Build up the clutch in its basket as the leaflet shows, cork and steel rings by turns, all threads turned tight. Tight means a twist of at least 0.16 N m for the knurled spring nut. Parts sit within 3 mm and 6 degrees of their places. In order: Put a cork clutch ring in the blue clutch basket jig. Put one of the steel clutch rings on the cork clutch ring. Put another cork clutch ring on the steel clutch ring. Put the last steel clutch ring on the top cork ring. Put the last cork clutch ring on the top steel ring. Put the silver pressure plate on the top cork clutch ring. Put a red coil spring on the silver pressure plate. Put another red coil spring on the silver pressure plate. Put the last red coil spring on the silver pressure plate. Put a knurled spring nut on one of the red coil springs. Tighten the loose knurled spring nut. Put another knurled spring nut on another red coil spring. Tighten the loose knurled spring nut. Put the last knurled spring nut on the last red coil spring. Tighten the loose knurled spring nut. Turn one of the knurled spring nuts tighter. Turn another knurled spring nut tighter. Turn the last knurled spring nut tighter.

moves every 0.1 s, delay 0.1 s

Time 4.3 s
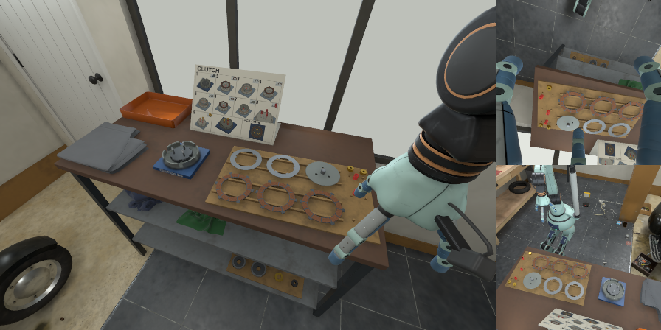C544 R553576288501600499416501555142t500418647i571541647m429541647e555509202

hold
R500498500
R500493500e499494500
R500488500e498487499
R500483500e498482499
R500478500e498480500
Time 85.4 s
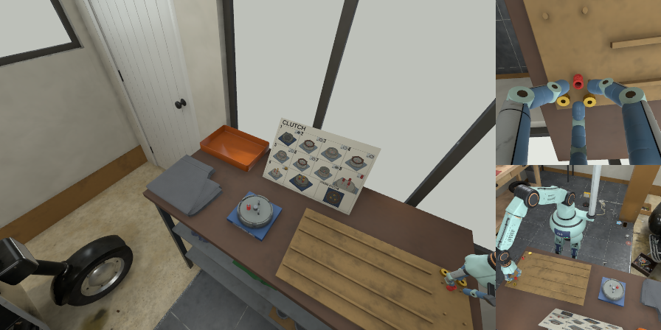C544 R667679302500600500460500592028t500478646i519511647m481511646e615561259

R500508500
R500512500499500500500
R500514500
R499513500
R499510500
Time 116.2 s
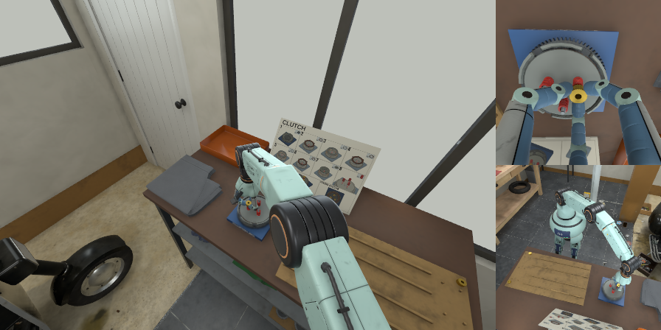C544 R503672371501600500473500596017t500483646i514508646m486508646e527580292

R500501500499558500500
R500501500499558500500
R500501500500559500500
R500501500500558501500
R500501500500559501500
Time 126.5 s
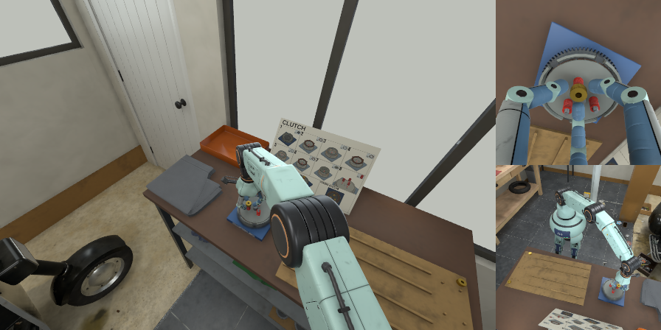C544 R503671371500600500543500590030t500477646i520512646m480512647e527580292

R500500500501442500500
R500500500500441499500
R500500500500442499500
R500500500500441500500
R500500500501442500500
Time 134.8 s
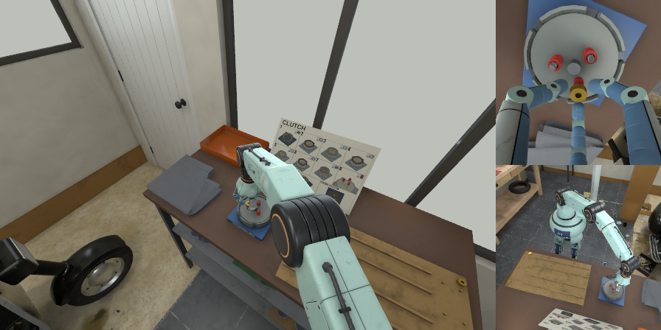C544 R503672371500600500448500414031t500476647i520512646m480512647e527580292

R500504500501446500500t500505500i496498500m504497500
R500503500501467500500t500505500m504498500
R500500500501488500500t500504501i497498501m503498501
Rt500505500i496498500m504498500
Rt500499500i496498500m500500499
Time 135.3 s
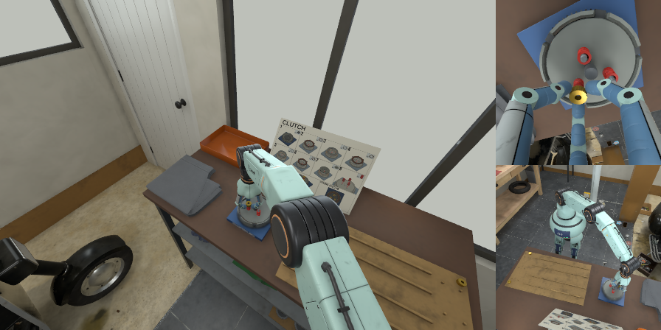C544 R503673371499600500509500400020t500482647i516509647m484509647e527580292

Rt500504498i496498498m505497498
Rt500508496i492495495m510494495
Rt500512495i488493493m514492493
R500500500i488493493
Rt500511495
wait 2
R500500500499525500500
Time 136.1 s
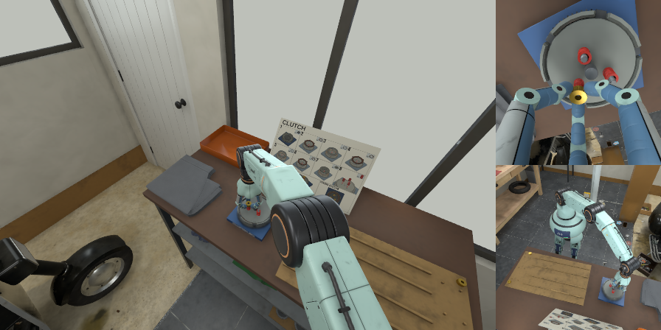C544 R503673371499600500509500400017t500483647i514508646m485508647e527580292

R500500500499550500500
R500500500499558500500
R500500500500558500500
R500500500500559500500
R500500500499559500500
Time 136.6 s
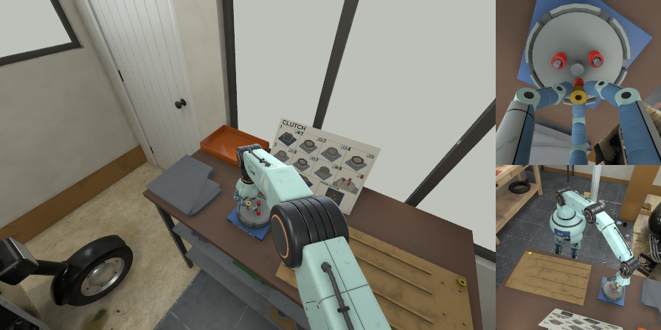C544 R503673371500600501426500433017t500484646i515508646m486509646e527580292

R500500500499560500500
R500500500499559500500i487494493m512491493
R500500500500558500500
R500500500500560500500
R500500500500559501500
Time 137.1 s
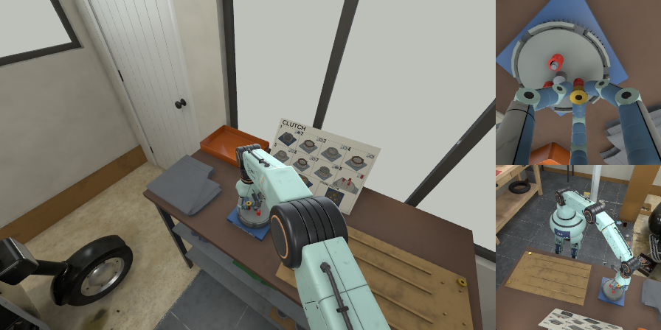C544 R503673371501600500408501539017t500484646i515508646m486509646e526581292

R500500500500559501500
R500500500499559501500
R500500500499559500500m511490493
R500500500499560500500
R500500500500559500500
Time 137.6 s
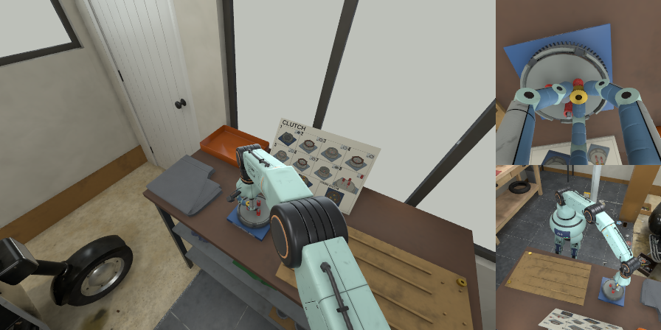C544 R503673371501600500495500600017t500484646i515508646m486508646e527581293

R500500500500559500500
R500500500500559500500
R500500500500559501500
R500500500500559501500
R500500500500558500500
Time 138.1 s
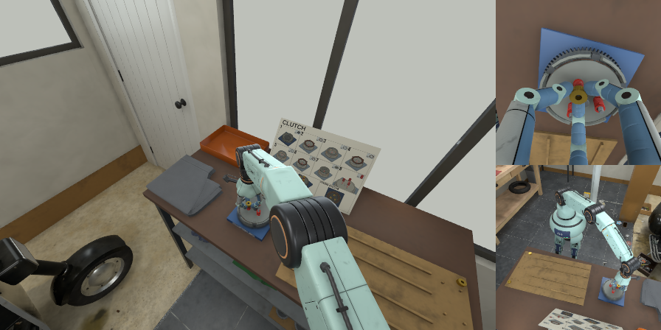C544 R503673371500600500588500548017t500484646i515508646m486508646e527581293

R500500500499560500500
R500500500499558500500
R501500500500559500500
R500500500500558500500
R500500500500555500500t500508496i490496495m509493495
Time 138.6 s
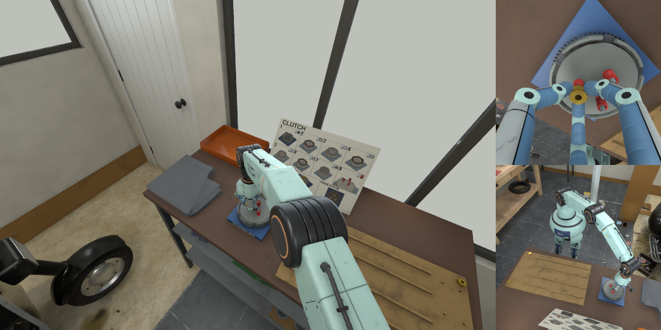C544 R503673371500600500580500441017t500483647i515508646m486508646e527581293

R500500500500533500500t500503499i497499499m503498499
R500500500500512500500t500499500i501500500m499501500
Rt500497500i503501500m497501500
Rt500495500i504503500m496502500
Rt500494500i505503500m495502500
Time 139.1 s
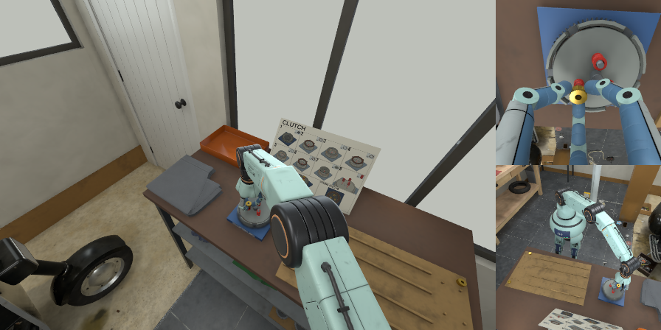C544 R503673371500600500550500413022t500481647i517509646m484510647e527581293

Rt500496500i503502500
Rt500499500m498501500
R500499500500496500500
R500498500500475500500
R500497500500453500500
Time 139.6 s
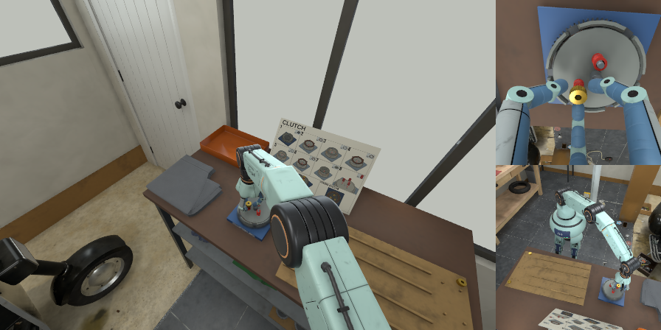C544 R503673371500600500557500418031t500477647i520511646m480512647e527580292

R500497500500443500500
R500499500501441500500
R500500500501442500500
R500500500500442500500
R500500500500442500500
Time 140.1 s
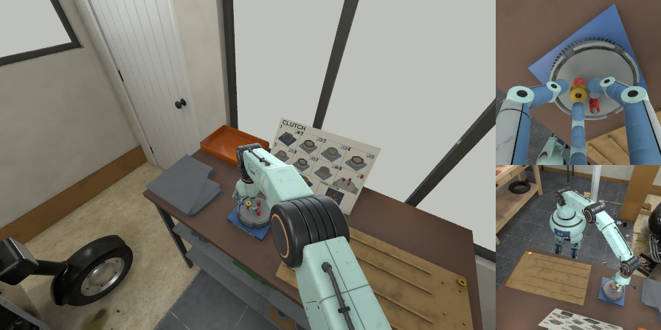C544 R503672371500600500599500512031t500477647i520511646m480512647e527580293

R501500500501442500500
R501500500501441500500
R500500500500441500500
R500500500500442499500
R500500500501442500500
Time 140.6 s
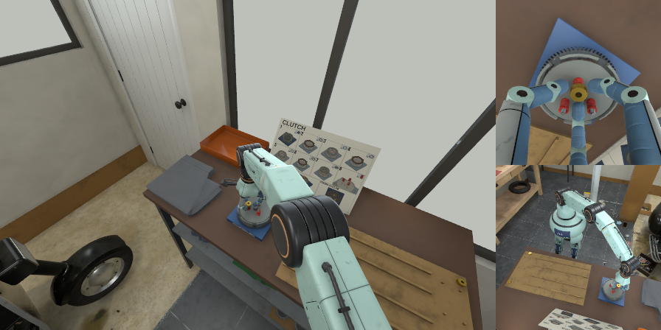C544 R503672371500600500533500594031t500477647i520511646m480512647e527580292

R500500500501441500500
R500500500500442500500
R499500500500441499500
R500501500501441499500t500501500m501500500
R500502500500442500500t500505498i495498498m505497498
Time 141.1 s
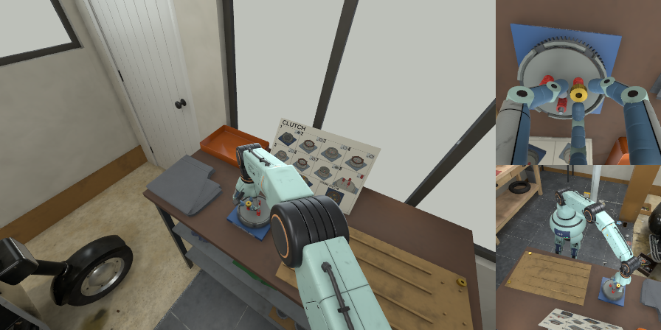C544 R503672371500600500429500570031t500477647i520511646m480512647e527580292

R500503500500446500500t500505500i496498500m504498500
R500503500500466500500t500504500m504498500
R500501500500488500500t500503501i498499501m503498501
R500500500500498500500t500504500i497498500m504498500
Rt500499500i496498500m499500500
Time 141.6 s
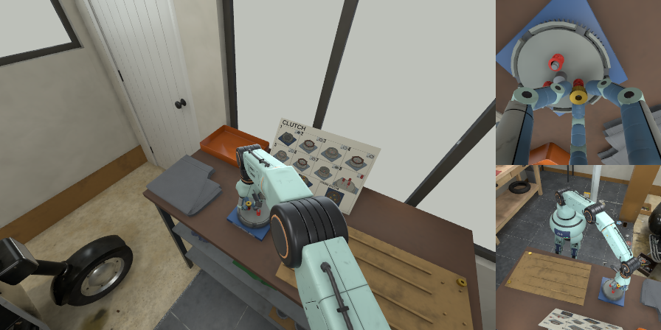C544 R503673371500600500401500514021t500482647i516509646m484509647e527581293

Rt500501499i499500500m502499499
Rt500506498i495497498m507496497
Rt500509496i492495495m511494494
R500500500500504500500i491495495m511494495
R500500500500525500500
R500500500500547500500t500507497m509494496
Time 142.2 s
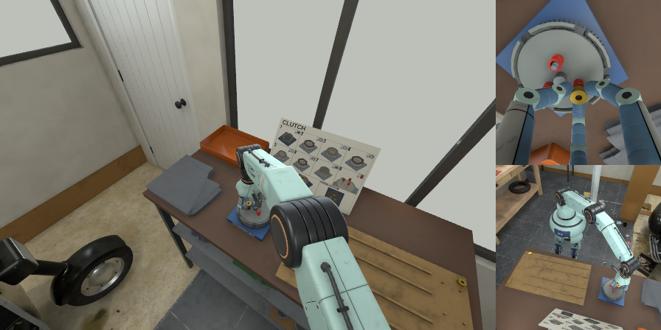C544 R503673371500600500404500529018t500484646i515508646m486509646e527581292

R500500500500557500500m509493495
R500500500500558500500t500509496i489495494m511492494
R500500500499559501500t500510496i488494494m512491494
R500500500499558501500m512491493
R500500500500559500500i488494494
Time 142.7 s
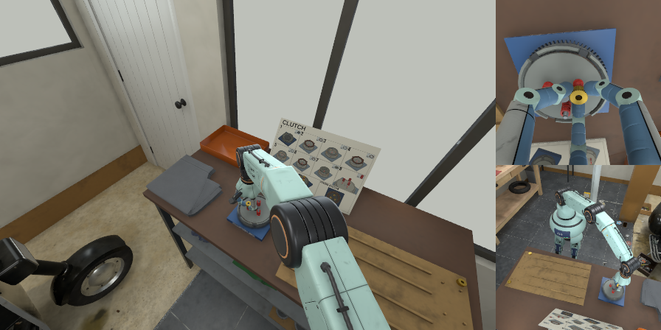C544 R503673371500600500483500599017t500484646i515508646m486508646e527581293

R500500500500558500500
R500500500500559500500
R500500500499557500500
R500500500500548501500
R500500500500538501500t500509496i489496495m510492495
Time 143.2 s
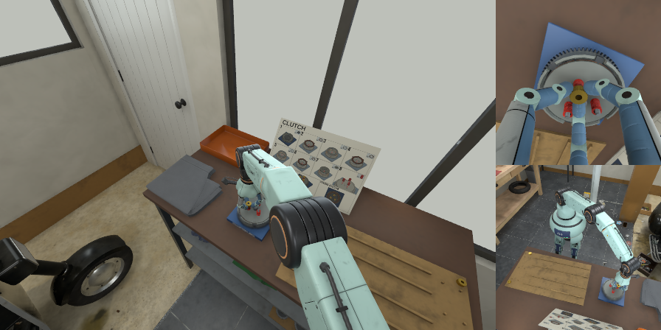C544 R503673371500600500577500564017t500484647i516507646m486509646e527581293

R500500500500535500500t500507497i491498496m507493496
R500500501500534500500i490498496m507492496
R500500501500534500500t500509496i488498495m508490495
R501500500499534500500t500507497i489500496m507490496
R501500500500534500500
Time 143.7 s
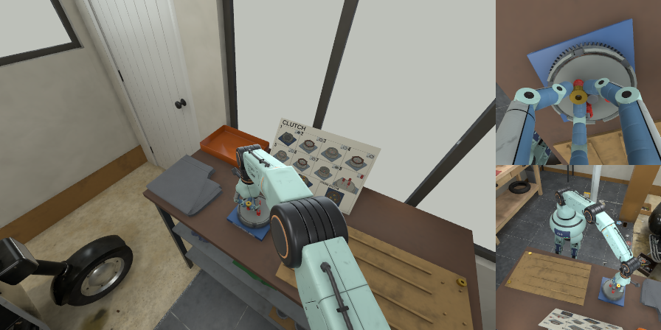C544 R503673371500600500600500504017t500483647i516506646m487510647e527581293

R500500500500534500500t500508496i488500495m506490495
R500500500500534500500t500510496i487500495m507489495
R500500500500534500500t500511495i486499494m508488493
R501500500500535500500i485499494m509487493
R501500500499534500500m508487493
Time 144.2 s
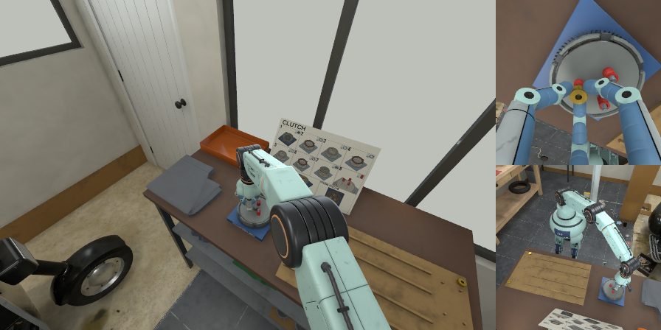C544 R503673371500600500582500442017t500483647i516506646m487510646e527580292

R501500500499534500500
R501500500500532500500i484500494m507486494
R500500500500519500500i485501494m508484493
R499499500500507500500
hold
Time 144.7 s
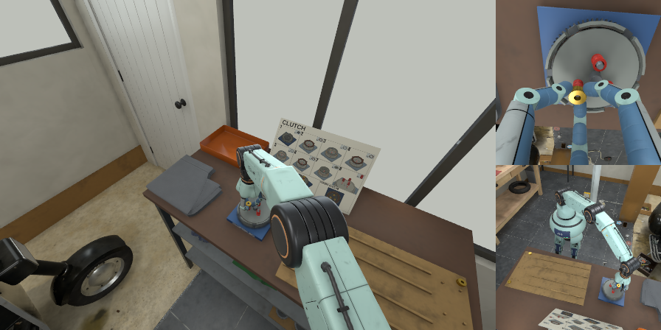C544 R503673371500600500550500414017t500483647i514508646m485507647e527581293

R500500500
Rt500509496i491498496m508492495
Rt500503499i497499499m503497499
Rt500499500i501501500m499501500
Rt500497500i502502500m497501500
Rt500495500i504503500m495502500
Rt500489499i509506500m491505499
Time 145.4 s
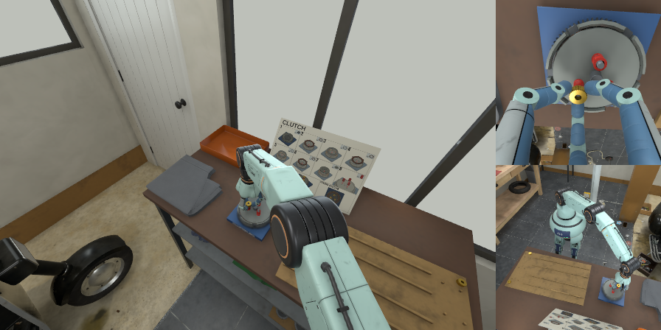C544 R503673371500600500550500413022t500481647i516509646m483509647e527581293

Rt500492500i507504501m493505500
Rm496504500
hold
hold
R500493500i501500500
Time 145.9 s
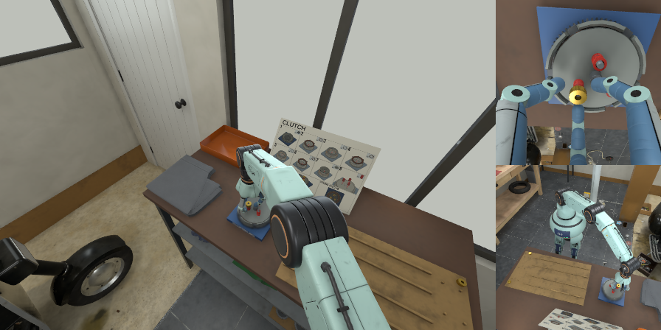C544 R503673371500600500550500413039t500472647i523514647m476514647e527581293

R502485499500499500500t500505500i497498500m504498500
R509482491500494500500t500504499i495497499m504498499
R520484482500488500500t500504500i497498500m503498500
R532490473500480500500t500504499i496497499m504498499
R541497465500474500500t500499500i499500500m499500500
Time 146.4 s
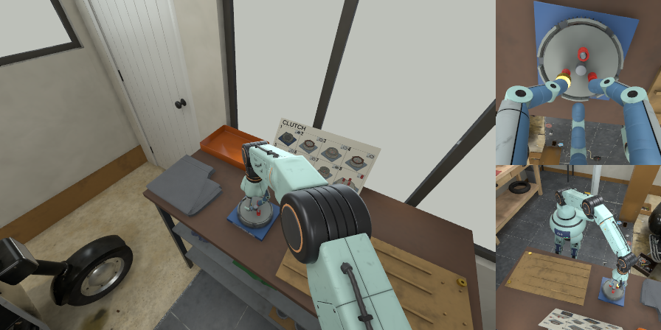C544 R512666363500600500565501424030t500477646i520511646m480512646e532564288

R545501461500472499500t500499500i501501500m500500501
R547501458500470499500
R546501458499470500500
R546501459499470500500
R548502459499470499500
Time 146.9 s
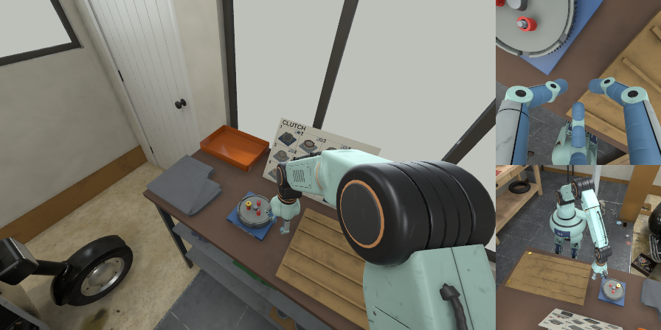C544 R537666341499600501596501471031t500476646i520512646m480512647e546544278

R548502459499470499500
R546501460499470499500
R546501459500470499500
R546502460500470499500
R548502459499470499500
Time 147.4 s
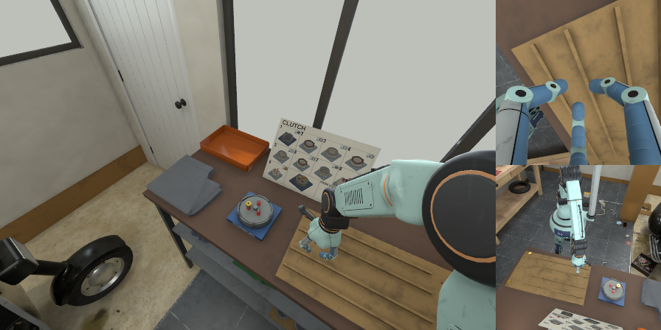C544 R564667319500600501596500528031t500476646i521512646m480512647e560534268

R546501460499471499500
R547501459499470499500
R547502459500469499500
R547502459500469499500
R547501460499470499500
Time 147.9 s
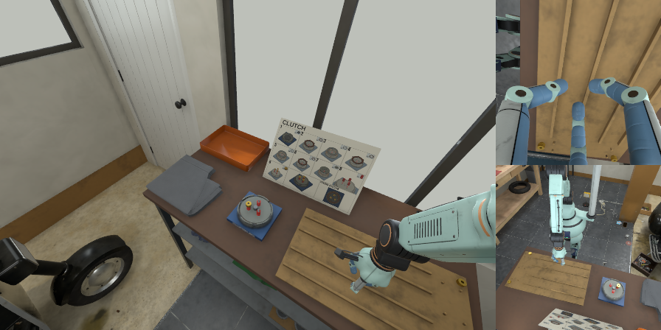C544 R589668296500600501565500576031t500476646i521512646m480512647e575529258

R548501459499470499500
R548502459499470499500
R546502460499471499500
R547502458499470499500
R547502459499470499500
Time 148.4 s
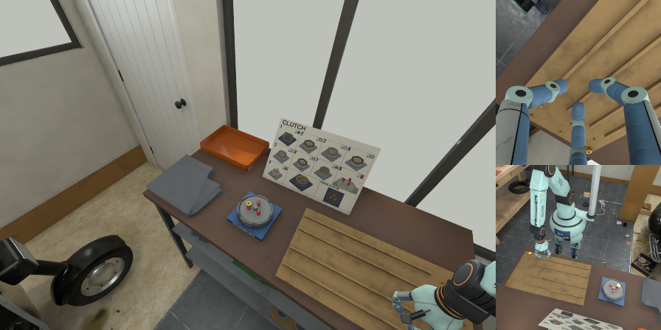C544 R616669273499600500513500599031t500476646i521512646m480512647e590528247

R546507461499473499500
R544513463499477499500
R536519470499484499500
R527523477500491499500
R519520486
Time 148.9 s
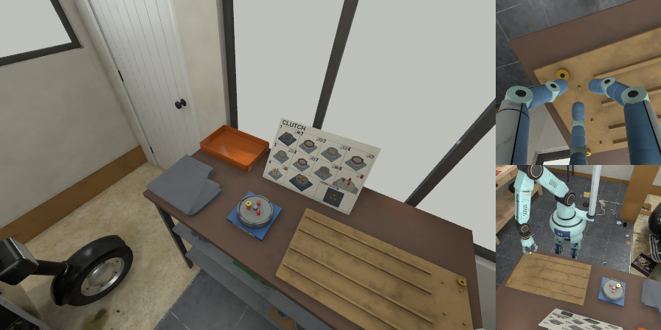C544 R636677255499600501477499597031t500476646i521512646m480512647e606534239

R511514492499499499500
R505508496
hold
hold
hold
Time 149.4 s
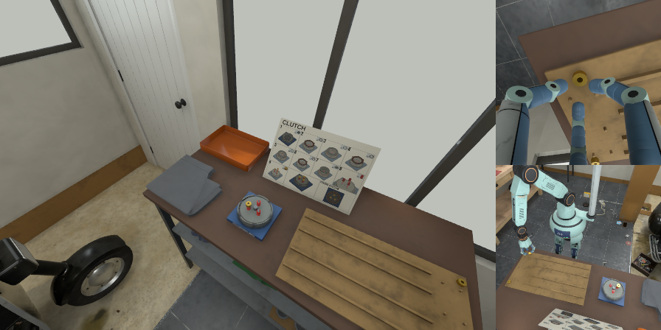C544 R639681253500600500476500597031t500476646i521512646m480512647e610538239

R496505499
R494510497
R496513497
R498513499
R500511500
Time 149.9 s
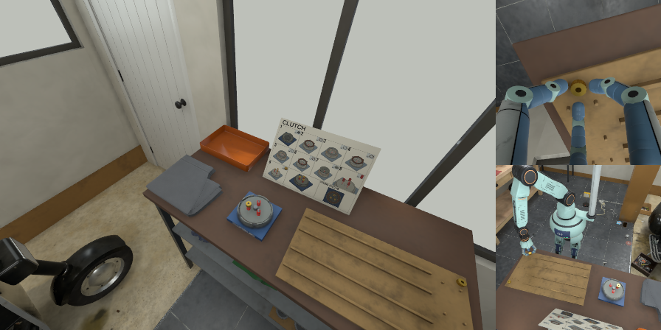C544 R637686252500600500476500597031t500476646i521512646m480512647e612541241

R500508500
R500504500
hold
hold
Rt500505500i496498500m505497499
hold
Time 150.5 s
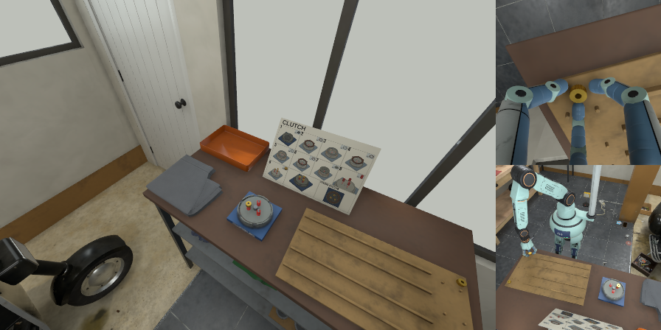C544 R638688252500600500476500597029t500477646i520512647m481511647e613543242

Rt500505500i496497500m505497500
Rt500505500i496497500m504498500
Rt500505500i496497500m504498500
Rt500501499i499499499m502499499
Rt500507496i491495495m510494495
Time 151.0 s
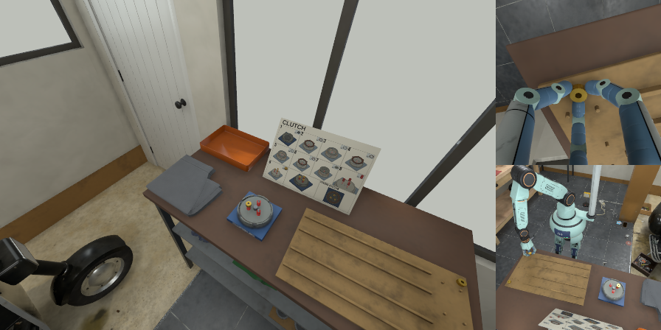C544 R638688252500600500476500597020t500482647i516509647m485509647e613542241

R500501500t500513493i483490490m517490489
Rt500517491i479488487m521487486
Rm520488487
hold
Rm520489488
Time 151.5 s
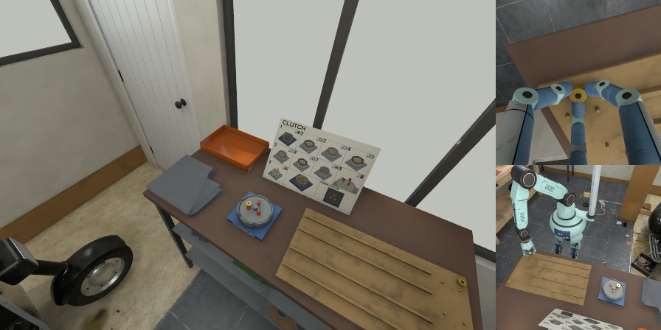C544 R638688252500600500476500597017t500483646i514509646m486507646e613543242

hold
hold
R500493500
R500484500
R498473502500499500500
R493466506500495500500i481487488
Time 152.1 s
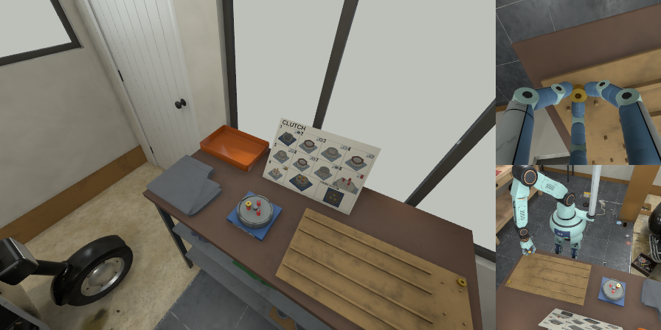C544 R637681252500600500475500597017t500483646i514509646m486507646e609537240

R481470519500486500500
R469478532500477500500
R461487540500472500500
R457492544500469500500
R456495544500468501500
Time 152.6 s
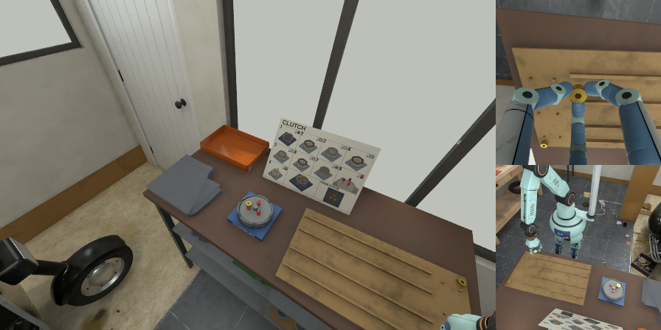C544 R620670269501600500436501577017t500483646i515508646m486507646e592529246

R457495543500468501500
R457495544500467501500
R457495544500468501500
R456496545501468501500
R456496545501468501500
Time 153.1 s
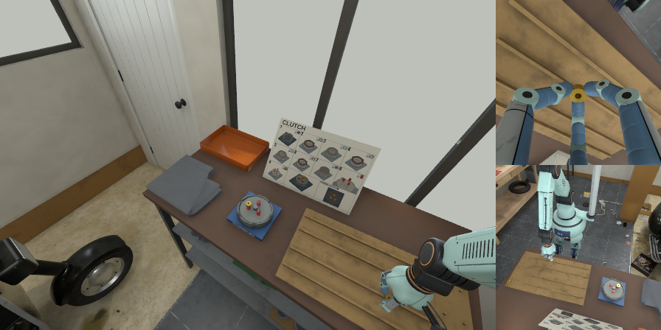C544 R596668293501600500403501526017t500483646i515508646m486507646e578529256

R457496544501468501500
R457497544501468501500
R456498545500468501500
R456498545500468501500
R456499545501467501500
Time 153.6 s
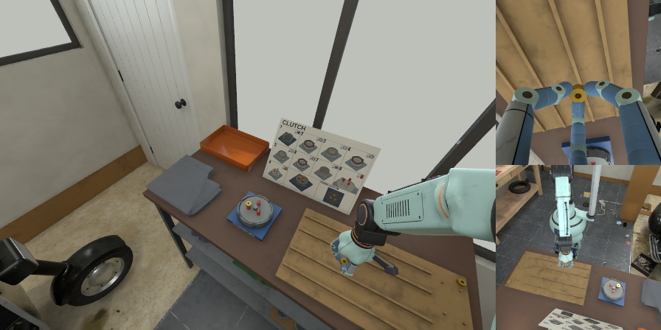C544 R572666317500600499406500465017t500483646i515508646m486507646e564533267

R457499544501468501500
R456499544501468500500
R457500544501468500500i481487488m520490488
R457500544501468501500
R457500544501468501500
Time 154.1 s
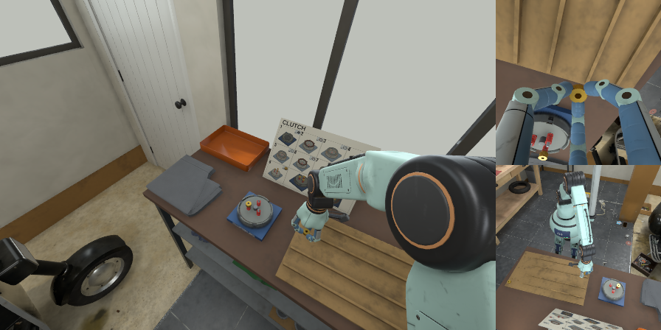C544 R548665342500600500444500417017t500483646i515508646m487508646e551544278

R456501544501468501500
R456501543500469500500
R457502544501473500500
R460503541501479501500
R465503536501486501500
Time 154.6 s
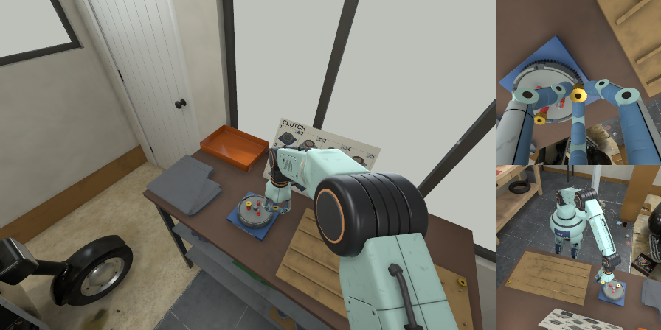C544 R523666365500600499495499400017t500483646i515508646m487508646e538565289

R471504530501493500500
R479504522501497500500
R487503514
R494501507t500514494i484489490m517491491
Rt500511495i487491492m513493493
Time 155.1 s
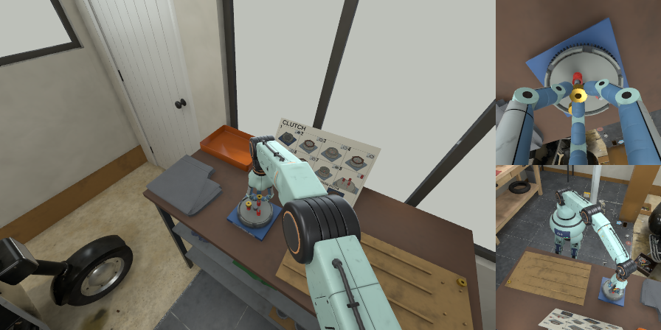C544 R513667376500600500502500400017t500483646i515508646m487508646e532582294

hold
hold
R501505500
R501509501
R500508501
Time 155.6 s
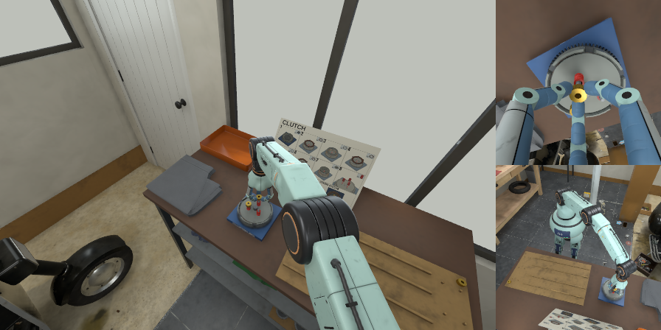C544 R513670376500600500502500400017t500483646i515508646m486508646e532583294

R500505500
R500504500
R500503500
hold
R500501501
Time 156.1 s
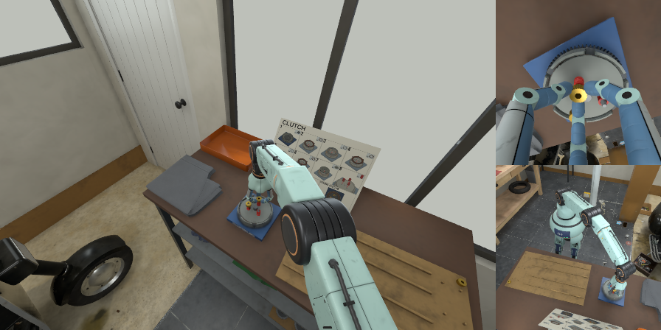C544 R513671376500600500502500400017t500483646i515508646m486508646e532584295

hold
Rt500512494i485490491m515491492
R500501500500504500500t500514493i483489490m517490490
R500501500500525501500
R500501501500547501500t500512494i485490491m515491491
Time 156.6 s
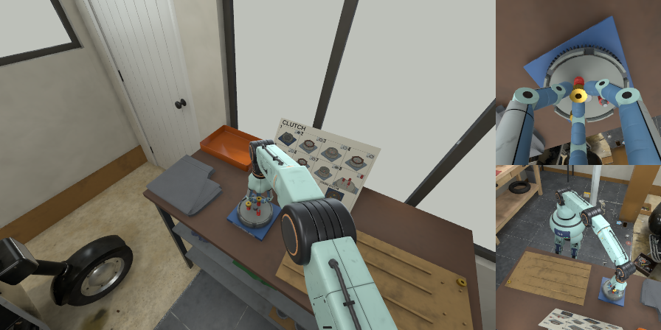C544 R513671376500600500485500401017t500483646i515508646m487508646e532584295

R500501501499557500500t500510495i487492493m512492493
R500501501499558500500t500511495i486492492m513491493
R501501501500559500500t500511495i487492493m512492493
R501501501500560500500
R501501500499559500500
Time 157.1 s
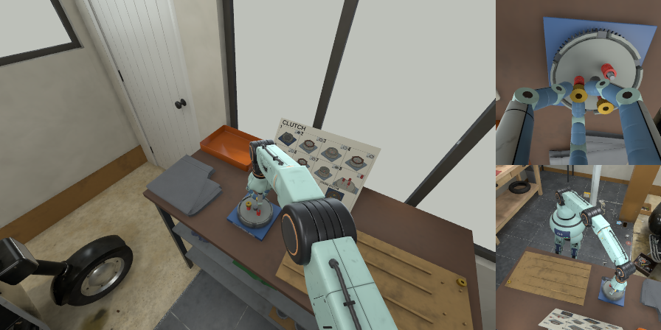C544 R513672376500600501405500469017t500483646i515508646m486508646e532584295

R501501500499558501500t500510496i487492493m512493494
R501501500500558501500
R501501500500558500500
R501501500499559500500
R500501500499559500500
